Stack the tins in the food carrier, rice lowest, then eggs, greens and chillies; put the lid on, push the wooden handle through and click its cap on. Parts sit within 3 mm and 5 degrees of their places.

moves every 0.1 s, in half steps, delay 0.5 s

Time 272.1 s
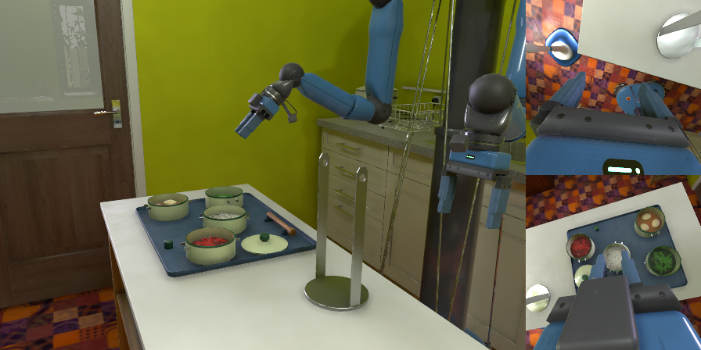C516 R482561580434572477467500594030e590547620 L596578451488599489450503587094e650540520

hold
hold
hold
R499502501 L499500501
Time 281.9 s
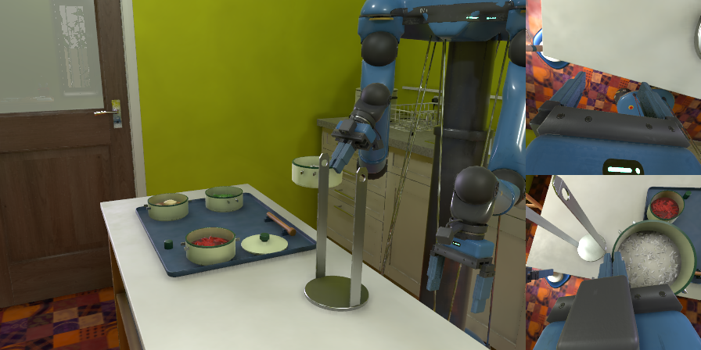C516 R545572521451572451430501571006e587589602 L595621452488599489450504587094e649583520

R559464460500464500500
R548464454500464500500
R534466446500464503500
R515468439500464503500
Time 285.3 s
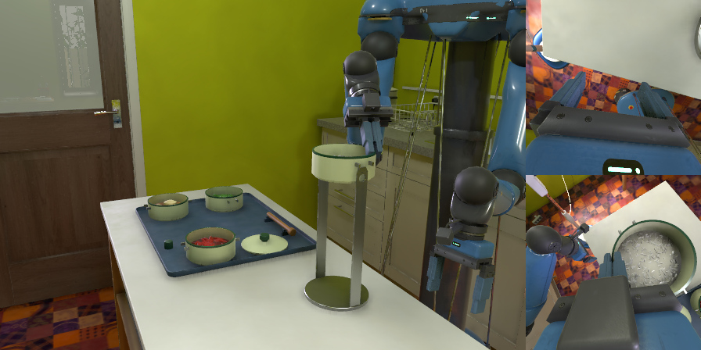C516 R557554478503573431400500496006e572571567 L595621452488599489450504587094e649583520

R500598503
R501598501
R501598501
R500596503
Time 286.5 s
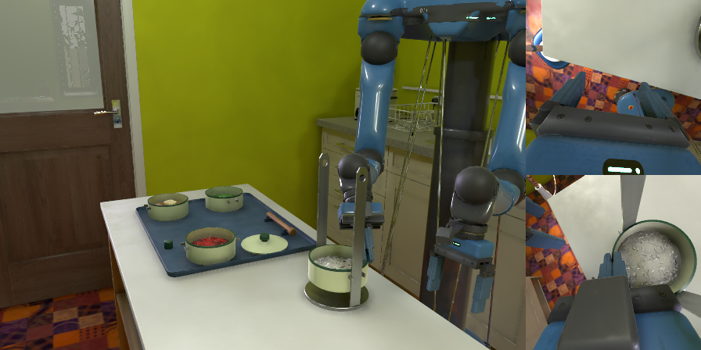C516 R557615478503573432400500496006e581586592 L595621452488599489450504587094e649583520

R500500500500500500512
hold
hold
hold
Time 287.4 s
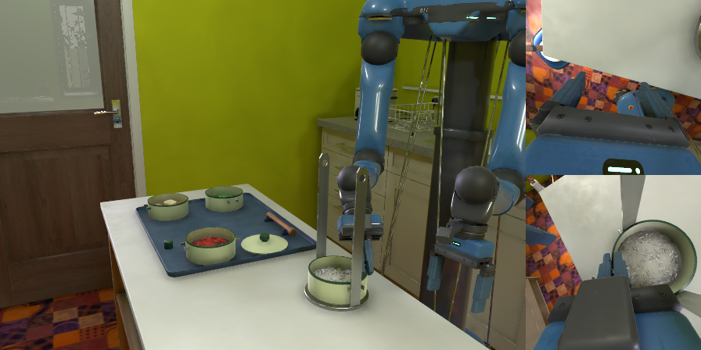C516 R557620477503573431400500496015e581586593 L595621452488599489450504587094e649583520

R500484508
R499470516
R496458524500502500500
R488452538500506500500
R476454550500508500500
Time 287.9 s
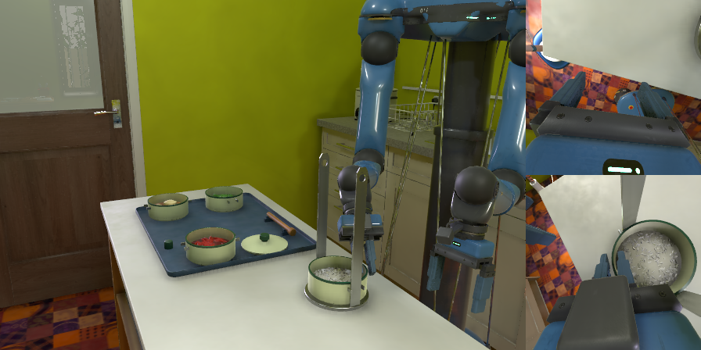C516 R557620478503573431400500496018e581586593 L595621452488599489450504587094e649583520

R462464561500514500500
R447476568500520500500
R434490573500524500500
R426500576500528500500
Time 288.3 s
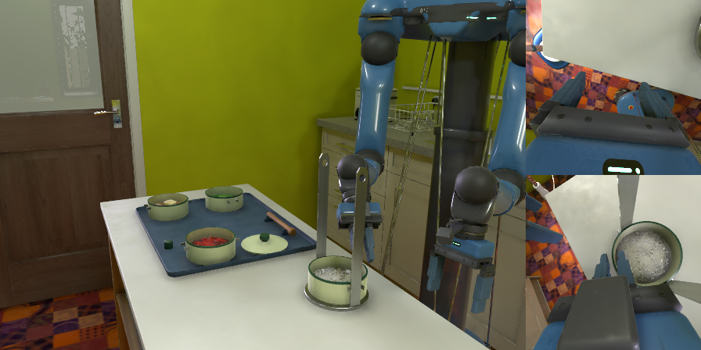C516 R556613482502573431400500497018e582587595 L595621452488599489450504587094e649583520

R423504578500530500500
R420504578501530501500
R421504577501530501500
R421506577500532500500
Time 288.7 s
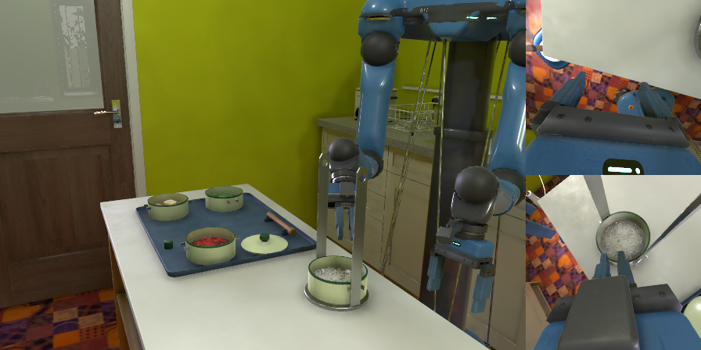C516 R546606496494572431400500509018e583589603 L595621452488599489450504587094e649583520

R421506580500532500500
R421504577500530500500
R421504577501530501500
R420504576500530503500
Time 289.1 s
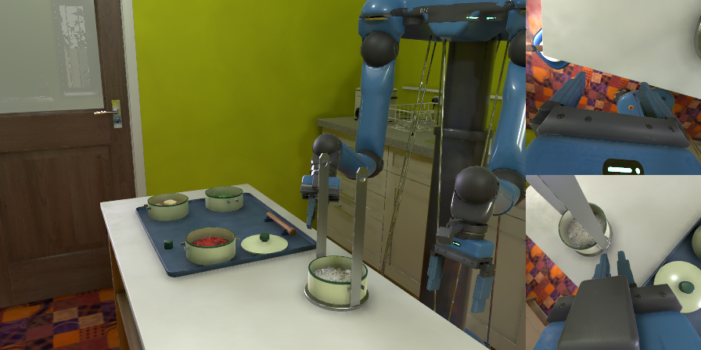C516 R529606513479573435405500531018e585590612 L595621452488599489450504587094e649583520

R416504571499530501500
R413504569500528500503
R409502564501528501500
R407504560501528501500
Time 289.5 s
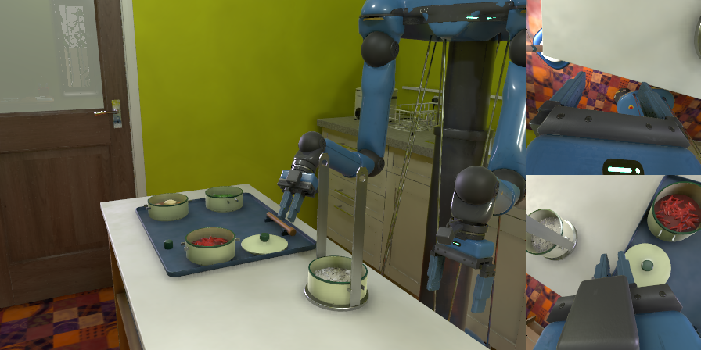C516 R512607530465573441414501552018e587591617 L595621452488599489450504587094e649583520

R406504559500526500500
R406502559500526500500
R407502557501526501500
R407502557501526501500
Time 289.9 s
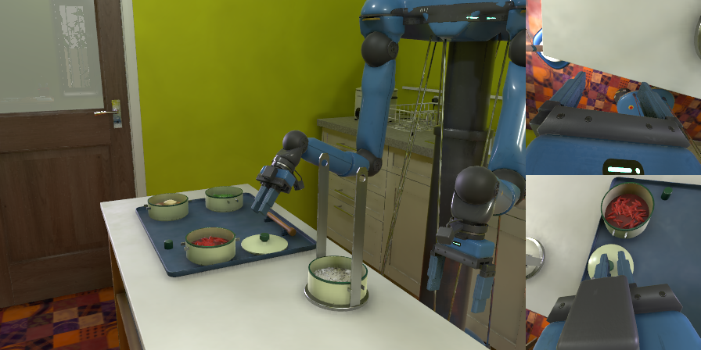C516 R493608546453572450428500569018e586591617 L595621452488599489450504587094e649583520

R406502559500526500500
R407502557500526500500
R407502557501526501500
R407502557501526501500
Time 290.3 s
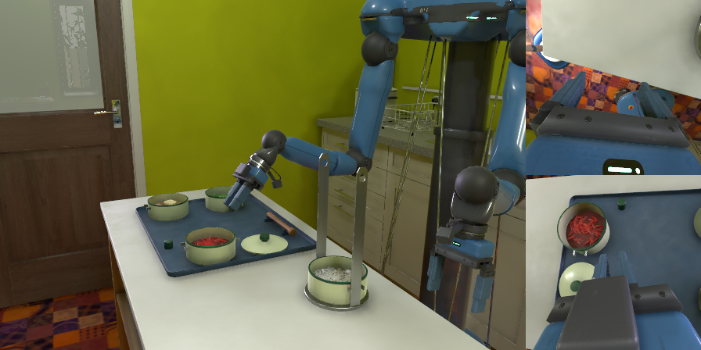C516 R473609559444572460443500582021e577590614 L595621452488599489450504587094e649583520

R410502557500526500500
R414502556499526501500
R424502549501522501500
R438500537501516501500
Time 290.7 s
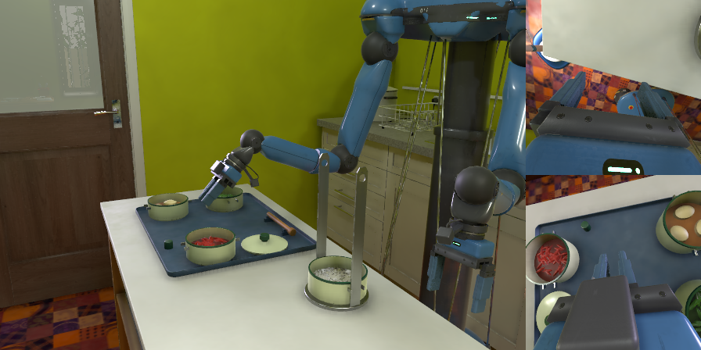C516 R452610571437572472459500591021e565587612 L595621452488599489450504587094e649583520

R458498526500512500500
R476498516500508500500
R489498506
hold
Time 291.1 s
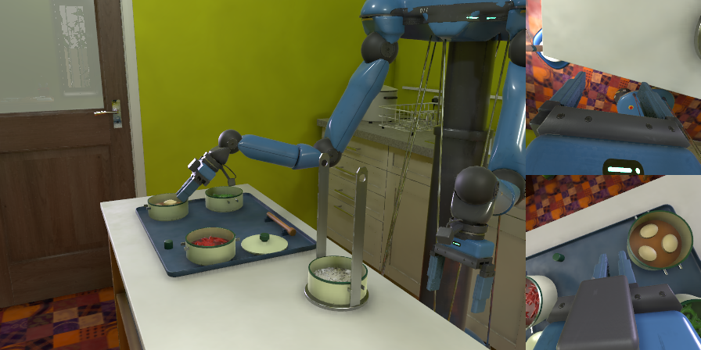C516 R433611584432572484478500597021e551581611 L595621452488599489450504587094e649583520

R500500500
hold
hold
hold
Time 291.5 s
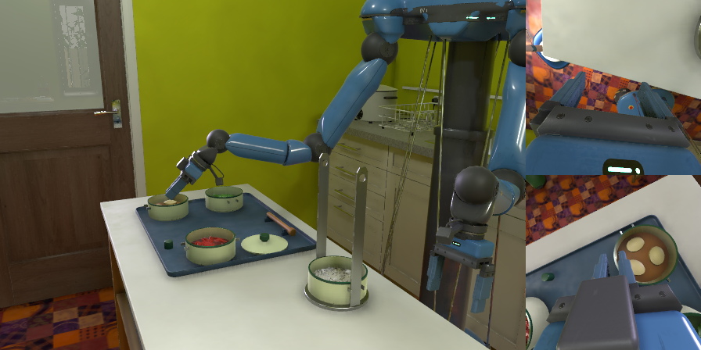C516 R425611589431572490485500599021e543577611 L595621452488599489450504587094e649583520

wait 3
R501500499
hold
R500500500
hold
R499500501
R493508499
R489520497500502500500
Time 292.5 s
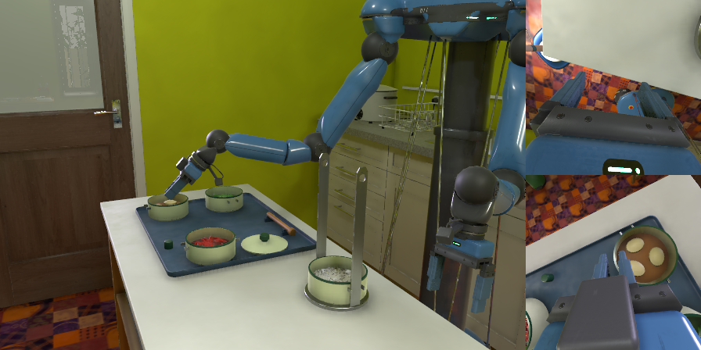C516 R424611589431572490485500599021e543576611 L595621452488599489450504587094e649583520

R483530497
R483536497
R489530500
R494518500
R499506499
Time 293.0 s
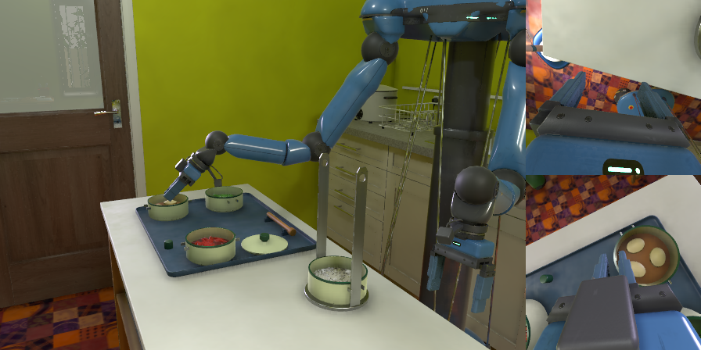C516 R423612588431572490485500599021e542576610 L595621452488599489450504587094e649583520

hold
hold
R501500501500500500479
hold
